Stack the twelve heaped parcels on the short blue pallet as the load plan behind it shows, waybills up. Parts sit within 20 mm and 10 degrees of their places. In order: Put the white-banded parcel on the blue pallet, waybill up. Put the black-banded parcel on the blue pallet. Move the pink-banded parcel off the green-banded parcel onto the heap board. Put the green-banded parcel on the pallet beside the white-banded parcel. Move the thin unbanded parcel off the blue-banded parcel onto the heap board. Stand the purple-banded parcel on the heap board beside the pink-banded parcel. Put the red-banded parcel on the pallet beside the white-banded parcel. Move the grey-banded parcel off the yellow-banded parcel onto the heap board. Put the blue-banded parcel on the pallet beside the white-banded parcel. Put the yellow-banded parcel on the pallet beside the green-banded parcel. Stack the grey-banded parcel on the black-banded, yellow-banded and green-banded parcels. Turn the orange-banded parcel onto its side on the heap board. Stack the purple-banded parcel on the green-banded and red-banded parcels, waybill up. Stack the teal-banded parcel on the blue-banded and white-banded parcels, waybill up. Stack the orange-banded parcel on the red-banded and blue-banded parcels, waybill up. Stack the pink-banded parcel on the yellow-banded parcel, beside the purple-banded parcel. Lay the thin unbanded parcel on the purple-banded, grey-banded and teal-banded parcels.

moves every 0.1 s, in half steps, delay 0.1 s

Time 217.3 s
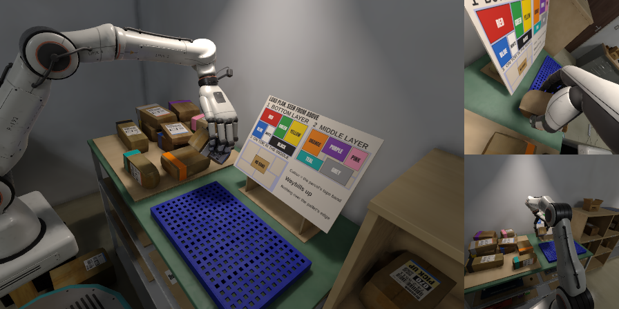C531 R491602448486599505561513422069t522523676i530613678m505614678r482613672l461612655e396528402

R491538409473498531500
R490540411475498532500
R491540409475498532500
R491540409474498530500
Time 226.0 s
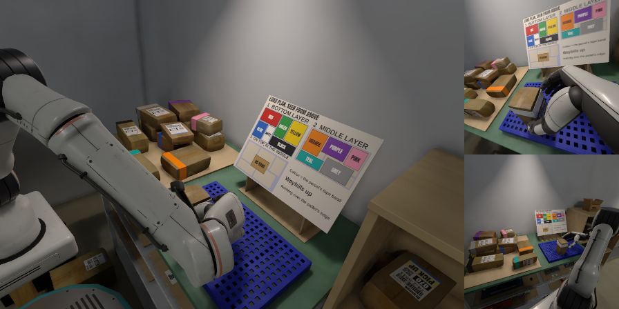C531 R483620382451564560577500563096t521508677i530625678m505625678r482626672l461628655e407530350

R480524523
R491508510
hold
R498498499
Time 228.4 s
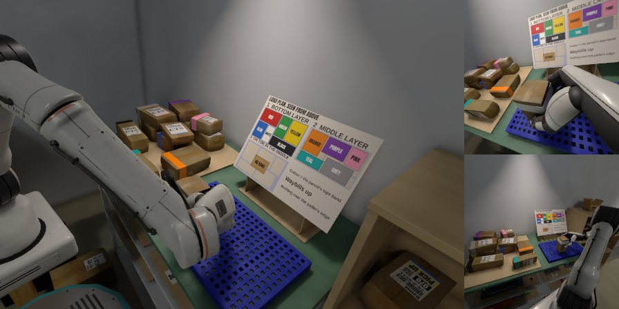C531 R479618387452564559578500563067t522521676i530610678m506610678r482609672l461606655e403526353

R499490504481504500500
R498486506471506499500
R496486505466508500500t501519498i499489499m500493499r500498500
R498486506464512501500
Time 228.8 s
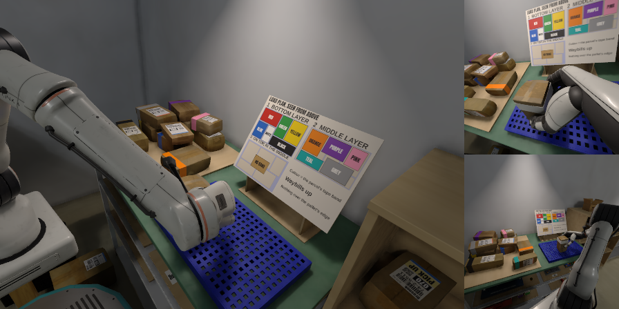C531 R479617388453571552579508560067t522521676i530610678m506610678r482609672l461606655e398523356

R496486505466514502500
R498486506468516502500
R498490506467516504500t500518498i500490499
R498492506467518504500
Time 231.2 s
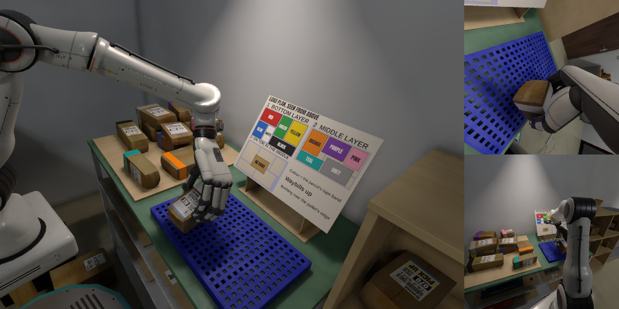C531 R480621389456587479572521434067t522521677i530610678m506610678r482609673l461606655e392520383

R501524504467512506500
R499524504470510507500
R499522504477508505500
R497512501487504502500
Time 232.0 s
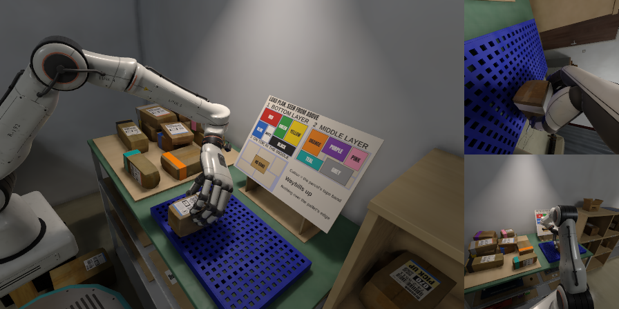C531 R480627389450577460563501423067t522521677i530610678m506610678r482609673l461606655e405531394

R498498499500500500500
hold
R498502499
R500514500
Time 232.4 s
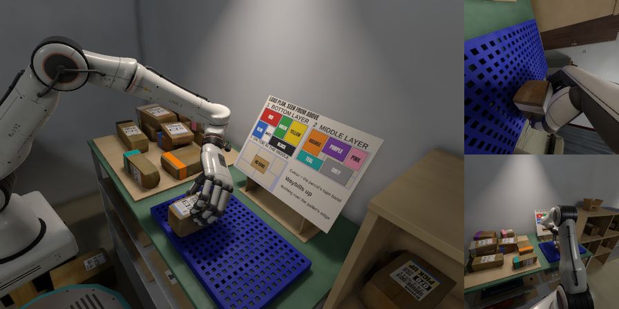C531 R480628389449577460564502423067t522521677i530610678m506610678r482609673l461606655e405531395

R501528503500498500500
R499530502
R497524501500498500500t500512499i500493499m500495499r500499500
R498512499t500504500i500498500m500498500
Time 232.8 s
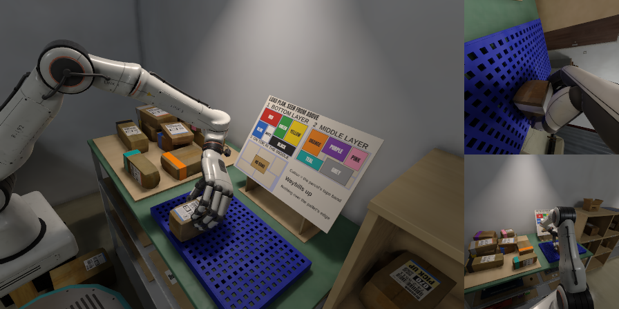C531 R481633390450576459565502424067t522521677i530610678m506610678r482609673l461606655e407533396

Rt500499500i500501500m500501500r500501500l500501500
Rt500499500i500502500m500502500l500502500
Rt500499500i500502500m500502500r500502500l500503500
Rt500499500i500502500m500502500r500503500l500503500
Rt500495500i500505500m500506500r500507500l500507500
Rt500492500i500508500m500508500r500509500l501511500
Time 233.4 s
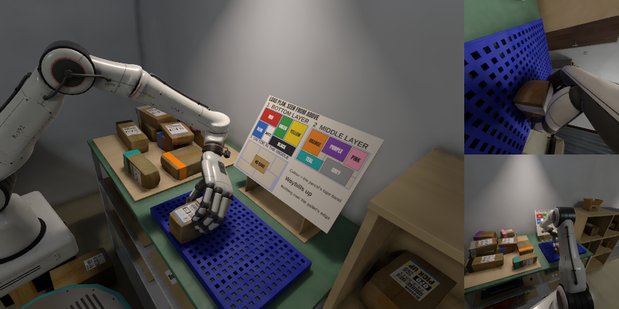C531 R481634390450576459565502424073t522518677i530613678m506612679r482612673l461609655e408533396

Rt500495500
Rt500499500
Rl500504500
hold
hold
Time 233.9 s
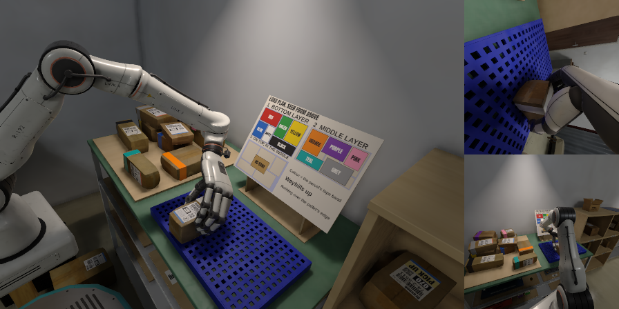C531 R481634390450576459565502424086t522512677i530620678m506620679r482620673l461622655e408533396

Rl500501500
hold
R499498497
hold
R499498497
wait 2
R498470499
R498440499
R496416501501498498500
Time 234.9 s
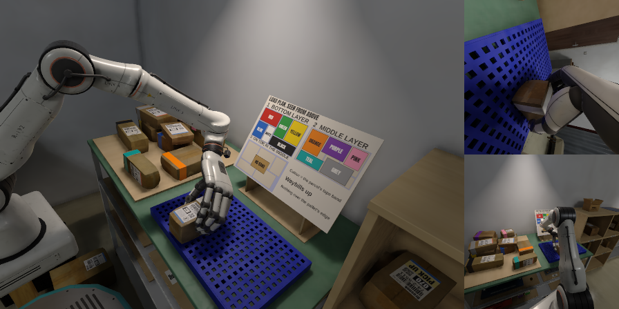C531 R481632390450576459565502424086t522513677i530620678m506620679r482620673l461624655e407533395

R491408510501496498500
R473430533501488496500
R455460557502478492500t500497500i500503500m500503500r500504500l500503500
R436482576504472489500t500495500i500505500m500505500r500506500l501502500
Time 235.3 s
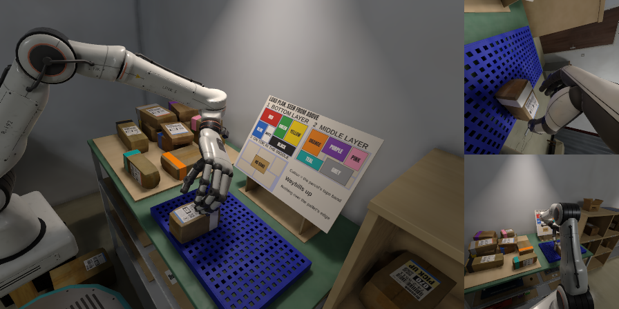C531 R479616393453578458568501427086t522513677i530620678m506620679r482621673l461624655e399526393

R429492585506468487500r500505500
R428498588508466488500l500502499
R428500588508466488500
R429500587510468488500
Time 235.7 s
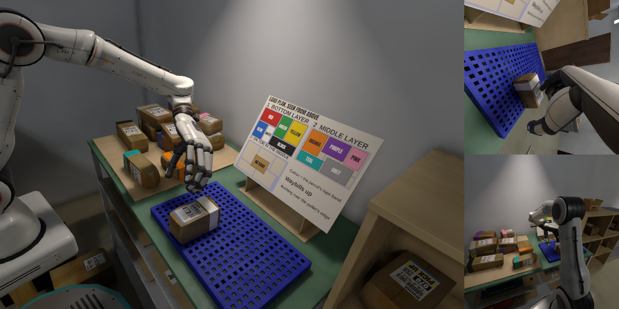C531 R466613410472583452583496445095t521508677i530625678m506625679r482626673l462626655e383519393

R430498583512468489500l500499501
R429498585512468489500
R432500583512470489500l500499500
R432500583513470492500l500501500
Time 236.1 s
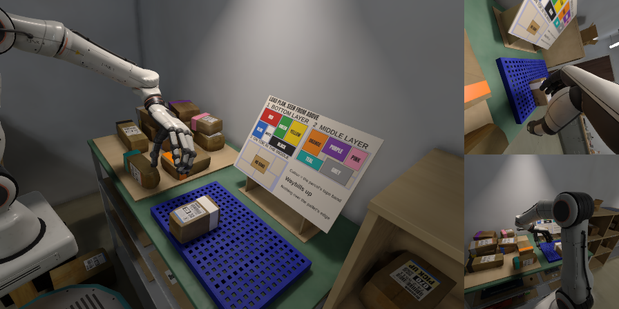C531 R452614429493588453594490467096t521508677i530625678m506625679r482626673l461628655e370514389

R432500581513468492500
R434498584515468492500
R434500584515470492500
R434500582514470494500
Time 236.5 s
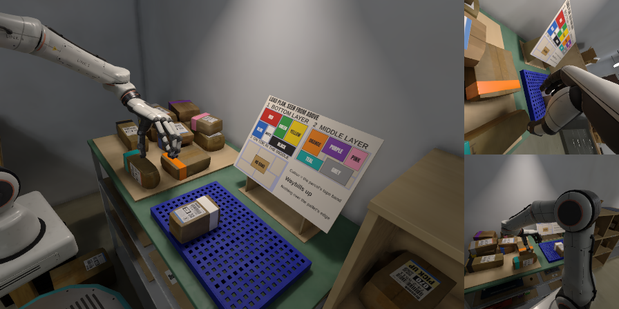C531 R437614449511591461598484490096t522508677i530625678m506625679r482626673l461629654e362513386

R434500582514470494500
R435500580516470495500
R437500581516468495500
R437500581518468497500
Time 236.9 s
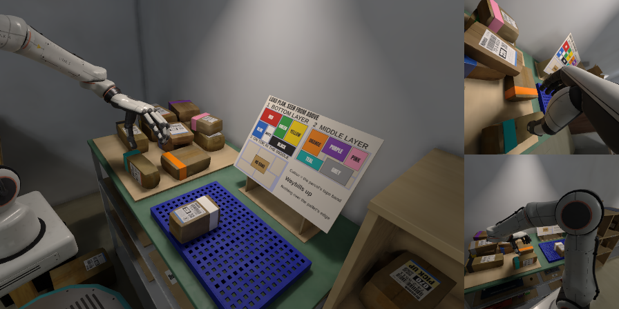C531 R423614467524593474597478511096t522508677i530625678m506625679r482626673l461628654e358512386

R436500583518468497500
R439500581518470497500
R439502581517470499500
R439502581517470499500
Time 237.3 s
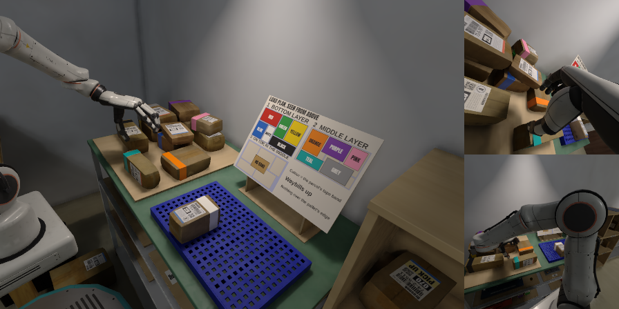C531 R409614486532594491591472531096t522508677i530625678m506625679r482626673l461628654e356513386

R438500583519470500500
R439500581518470502500
R441500580518470502500
R451500568516474501500
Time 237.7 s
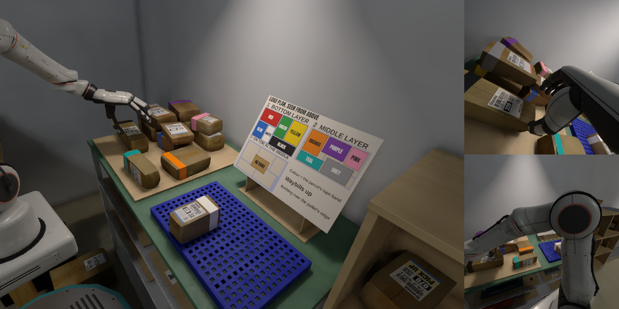C531 R396615505533594509582466547096t522508677i530625678m506625679r482626673l461628654e354513390

R462502555512480502500
R480500529508488502500
hold
R504498499
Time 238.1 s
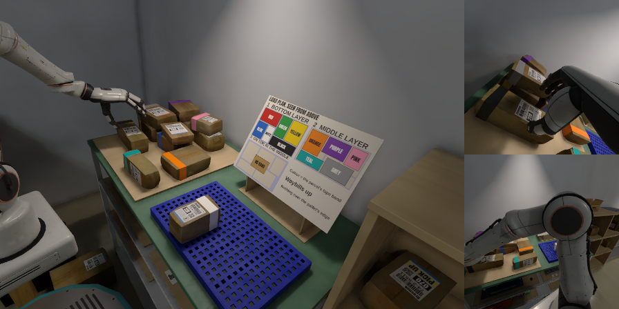C531 R386615517531593521574463555096t522508677i530625678m506625679r482626673l461628654e353514393

hold
hold
hold
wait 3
R498512508
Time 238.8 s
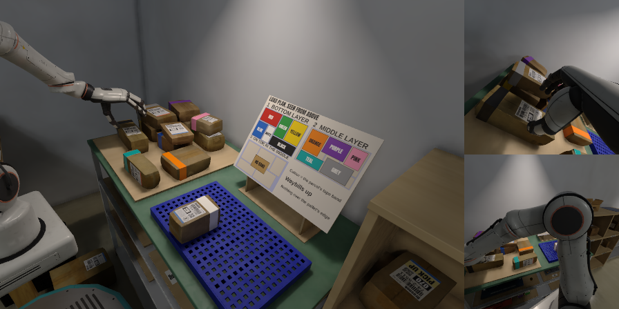C531 R387615518530593522574463555096t522508677i530625678m506625679r482626673l461628654e353514393

R495530515
R496556511
R501570504
R503570499
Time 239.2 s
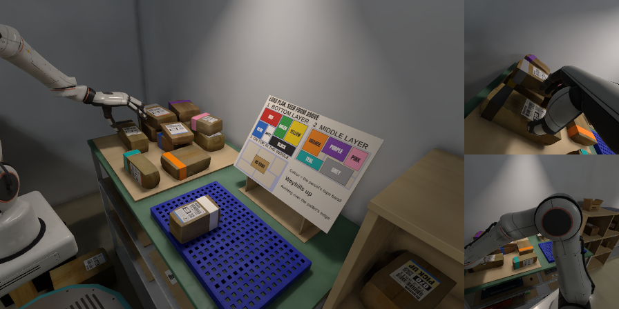C531 R386622520530593522575463555096t522508677i530625678m506625679r482626673l461628654e353516399

R501562496
R499544496
R499526497
R501510498
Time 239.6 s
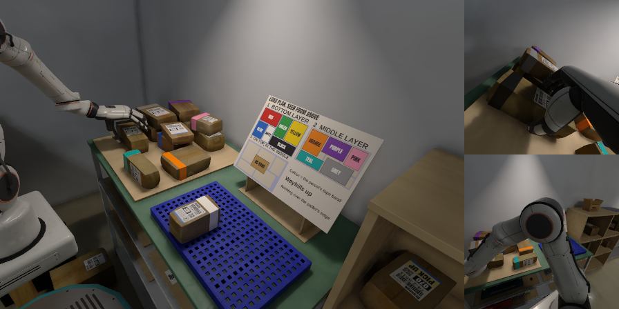C531 R386636520530593522574463555096t522508677i530625678m506625679r482626673l461628654e352519407

hold
hold
Rt500502500i500498500m500497500r500497500l500496501
Rt500507500i500492500m500491500r500492500l500490501
Rt500511500i500489500m500488500r500488500l500489500
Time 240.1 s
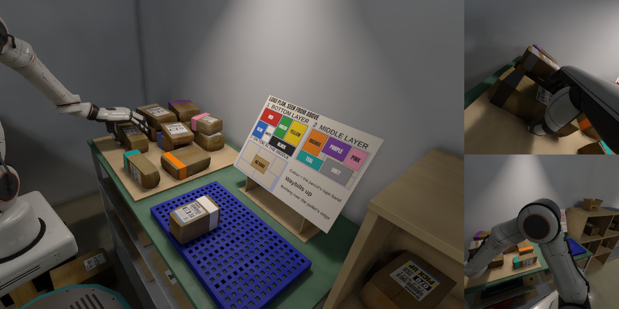C531 R386637520530593522575463555095t522508677i530625678m506624679r482626673l461627655e352520408

Rt500510500i500490500m500495500r500495500l500497499
Rt500498500i500495500m500496500r500495500l500504500
Rt500502500i499500500m500498499r500499500l500498500
Rt500508500i499497500m500496499l500499500
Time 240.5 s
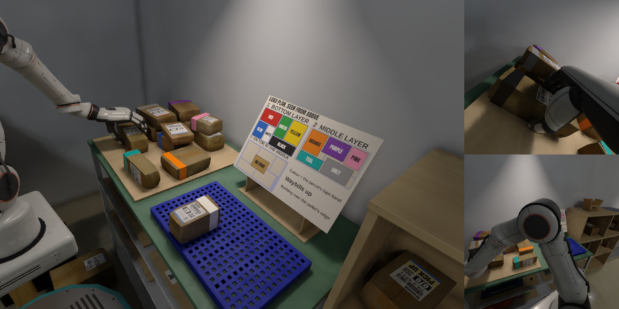C531 R386637520530593522575463555081t522512677i530615678m506614679r482616673l461622655e352520408

Rt500516499i500494499m500496499r500498500l500499500
R499494496t500517499i500493499l500498500
R499474497t500517499i500492499m500494499l500498500
R501448498t500517499i500491500m500493499r500497500l500499500
R501420498t500517498i500490499m500492499l500499500
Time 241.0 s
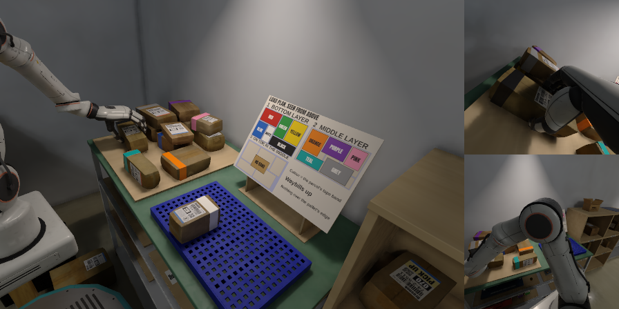C531 R386634520530593522574463555074t522517677i530613678m506613678r482615673l461619655e352519407

R501404498t500515498r500498500
R501412498t500513498i500492499
R501434498t500512499i500495499m500495499r500498500l500499500
R501466498t500510500i500496500m500496500
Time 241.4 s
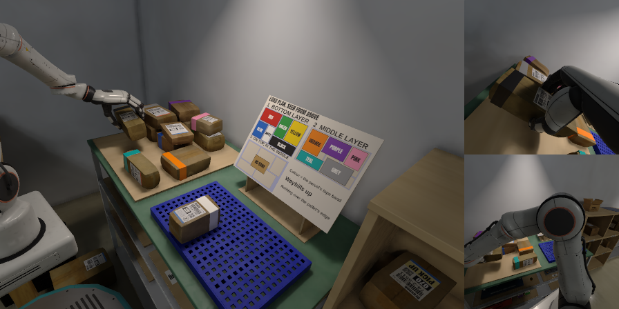C531 R386616520530593522575463555073t521516676i530611678m506611678r482613673l461618655e353515396

Rt500508500i500497500m500497500
Rt500508500l500499500
Rt500508500i500498500
hold
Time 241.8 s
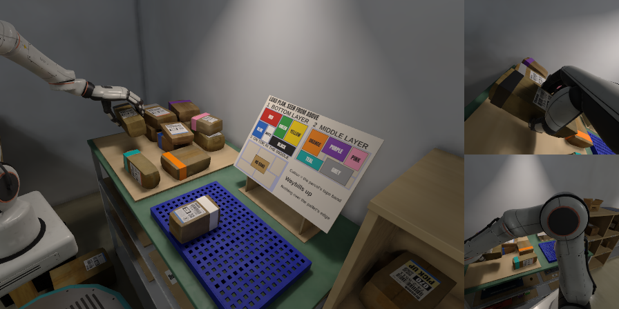C531 R386614520530593522575463555074t521515677i530611678m506611678r482612673l461617655e353515395

Ri500497500
R501496496t500509499l500499500
Rt500510499
hold
Rt500509499
Rl499499500
Rt500508500
R508488488499500504500t500507500i500498500
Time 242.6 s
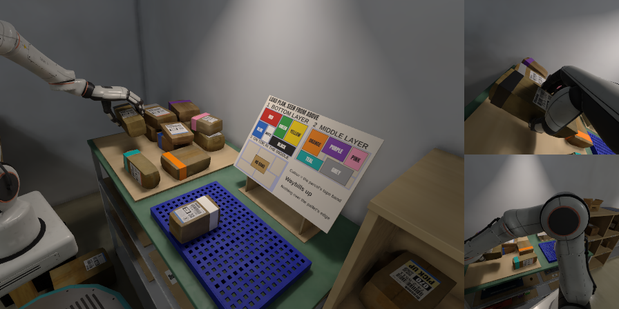C531 R386614520530593522574463555075t522515676i530612678m506611678r482612673l461616655e353515394

R522472471495500509500m500498500l500499500
R540466448489500515500
R557474426485498522500t500508499l500498500
R565484414483498526500t500509499i500496499m500497499
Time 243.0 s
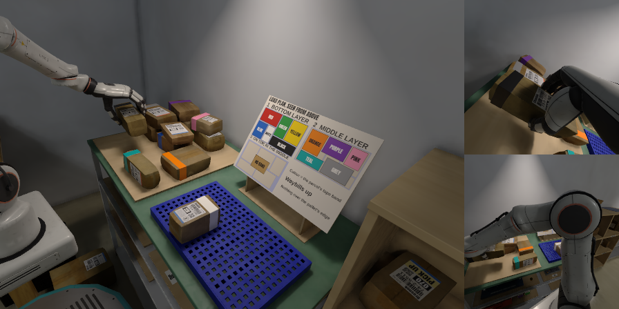C531 R391610514524595518576470557074t522515677i530612678m506611679r482612673l461615655e355513387

R566488410482500524500t500506500m500496499r500499500
R566488410483500522500t500504500l500499500
R564490411485498520500i500498500m500497500
R564490409486500519500t499504500l500499500
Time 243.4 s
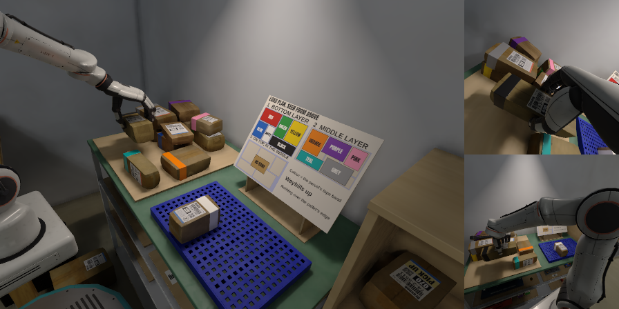C531 R404608495506600506579491560073t522516677i530611678m506610678r482611673l461613655e356511373

R565490407486500517500t499503500m500498500l500499500
R562492409487498515500
R564494409488498513500t500503500i500499500l500499500
R564494409490500512500
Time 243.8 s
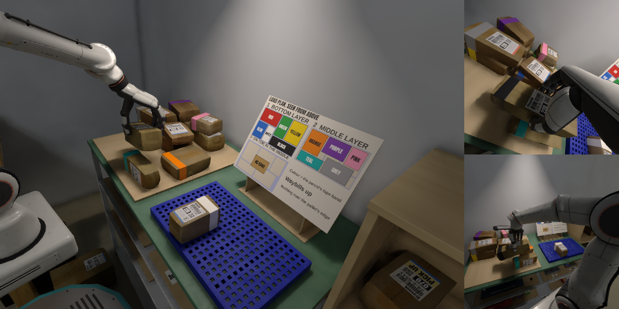C531 R418607475493600497579507561073t521516677i530611678m506610679r482611673l461612655e353511365

R562492409491500510500l500499500
R562492409491498508500i500498500
R562492410492498504500t500504500i500499500m500502499r500502500l500503500
R563496407495498503500i500502500l500505500
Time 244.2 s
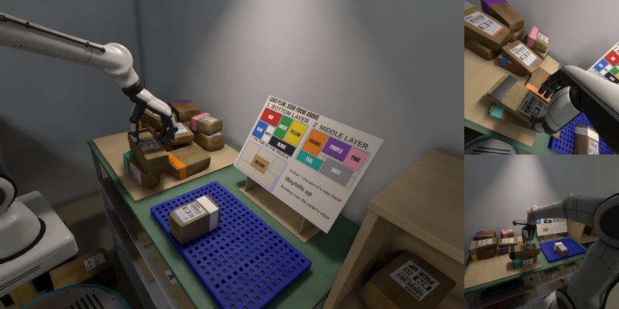C531 R431605455485598491577517561070t521518677i530610678m506609678r482611673l461611655e350511363

R561498408495498503500r500502500
R561498408t500501500
R561496408m500501500
R561494406499498497500
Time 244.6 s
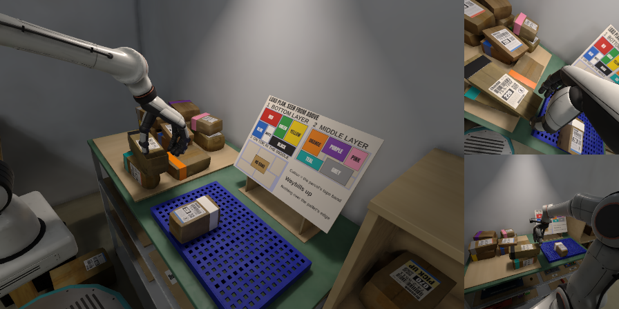C531 R445605435483598489576520562071t521520677i530612678m506612678r482613673l461616655e349511364

R561494406502498494500
R561496408502500492500
R559498405504500493500
R559500407505498491500
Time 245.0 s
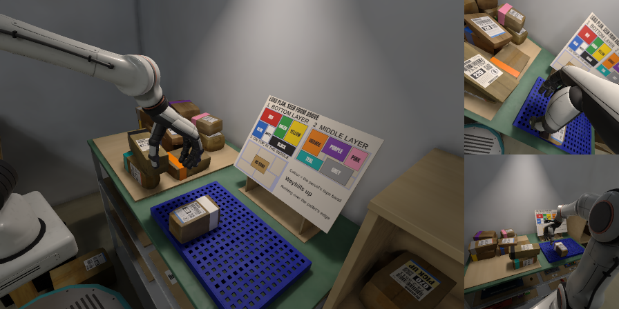C531 R458603415486599491576517563071t521520677i530612678m506613678r482613673l461616655e350511367

R559500407506498489500
R559498405509500486500
R560500404511500485500
R558502403511500485500
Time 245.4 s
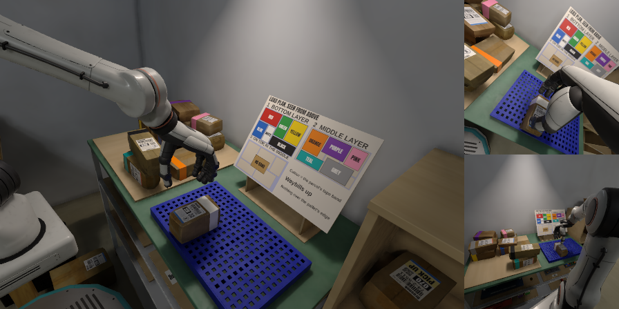C531 R472603395493600498576507564071t521520677i530612678m506613678r482613673l461616655e355511368

R557504405512500483500
R557504405515500480500
R555506406515500480500
R557508405517500478500
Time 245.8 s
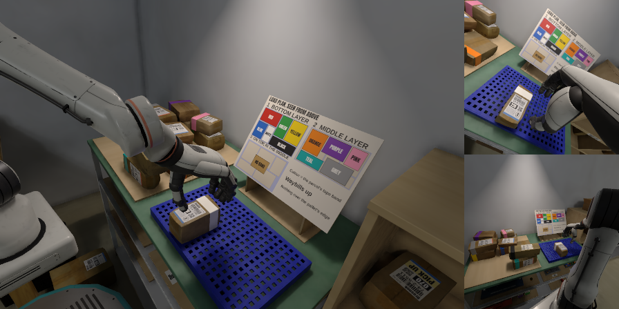C531 R485604375505599509576490564071t521520677i530612678m506613678r482613673l461616655e364511366

R555510406518500476500
R550516415517502478500
R541524431514502481500
R523524459511500487500
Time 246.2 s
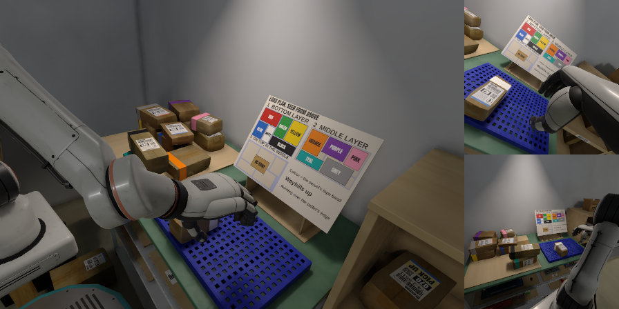C531 R498606355521595522573469562071t521520677i530612678m505613678r482613673l461616655e378514357

R509512484
hold
hold
R497500503
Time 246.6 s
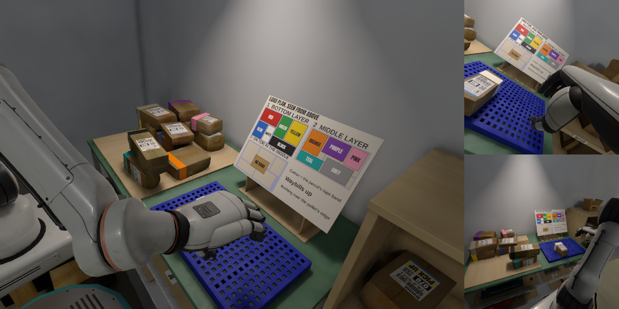C531 R502609349527592527570462560071t521520677i530612678m506613678r482613673l461616655e383517353

hold
hold
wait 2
R496498505
hold
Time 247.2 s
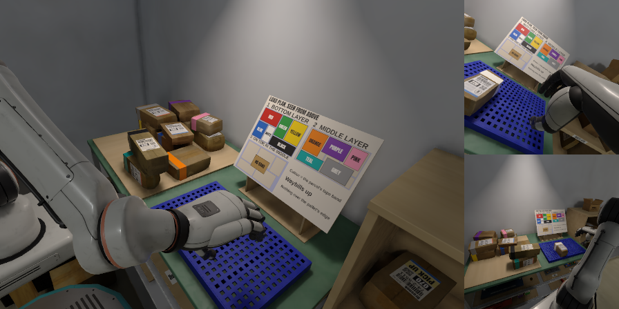C531 R502609350527593527571462560071t521520677i530612678m505613678r482613673l461616655e383517353

hold
hold
R483496526494500505500t500496500i500504500m500504500r500505500l500504500
R465492552490502512500t500491500i500509500m500509500r500509500l500508501
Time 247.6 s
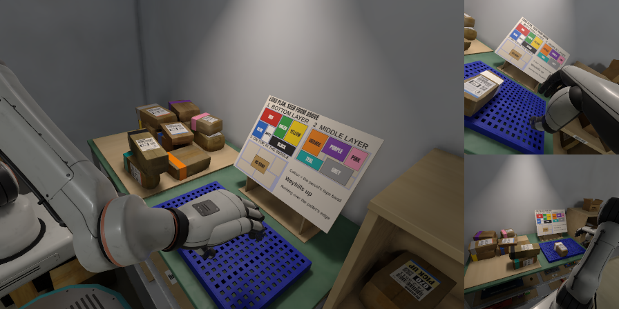C531 R501609350526593526571463560071t521520677i530612678m505613678r482613673l461616655e383516353

R449490576484502516500
R443488589484502518500r500505500l500504500
R438486596484502518500
R437486593484502516500
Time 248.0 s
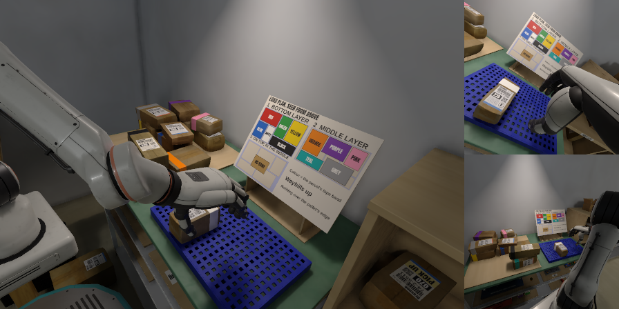C531 R490607367515598516576478562088t521512677i530621678m505621678r482622673l461624655e371512362

R438488591487502515500
R437488593489502513500
R438488591489502513500
R438488591492502512500
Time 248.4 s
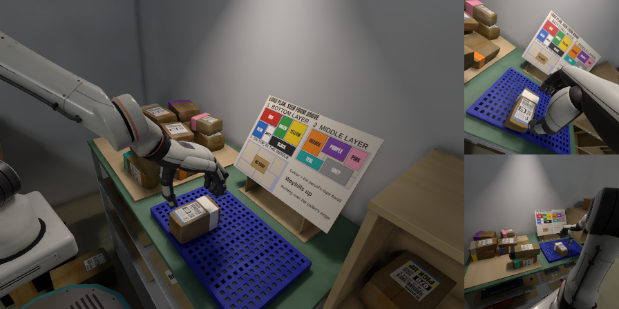C531 R476605386505600505579493561088t521512677i530621678m505621678r482622673l461625655e354511368

R438490591494502511500
R438490590495502509500
R439490588495502509500
R436488591496502507500
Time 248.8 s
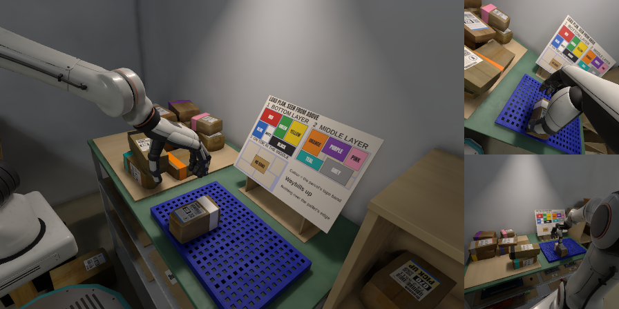C531 R462603405499600499580502560088t521512677i530621678m505621678r482622673l461625655e342512367

R436490589498502506500
R436490591499502504500
R436490589501504503500
R436492589501504503500
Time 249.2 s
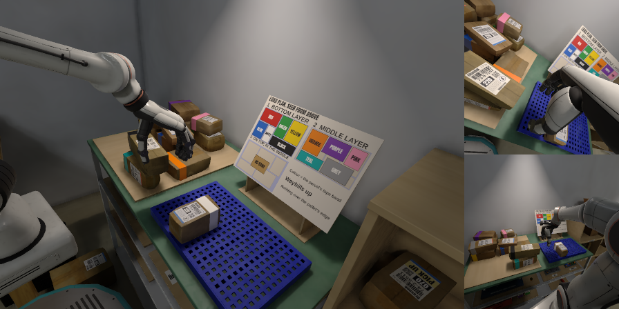C531 R448601425496600496581506558088t521512677i530621678m505621678r482622673l461625655e337513360

R436496589502502501500
R436500589503502499500
R434502588505504497500
R436502585505504497500
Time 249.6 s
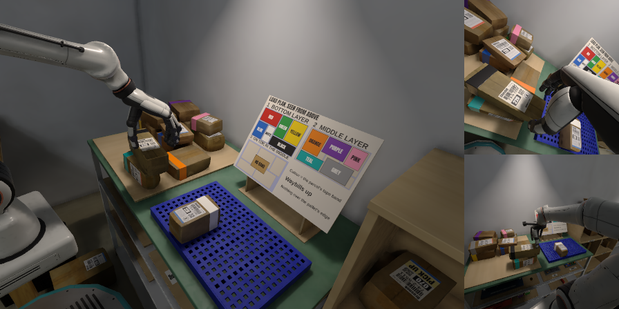C531 R434600444497600496583505556088t521512677i530621678m505621678r482622673l461625655e339513354

R446506571505502497500
R460508554505500497500
R478506531504500499500
hold
